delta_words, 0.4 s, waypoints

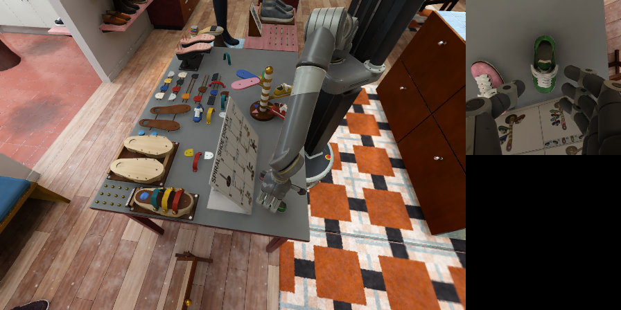R 154 778 304, 0 100 0, -51 0 -86, 59, tips 0 -42 175, 30 40 178, 0 40 178, -30 40 178. Base. Camera 858, -1 84 55, 100 1 0

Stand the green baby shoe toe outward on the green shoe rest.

R right 1 down 27 near 2 ccw 2 open 1t500500500i500500500m500500500r500500500 B500500500
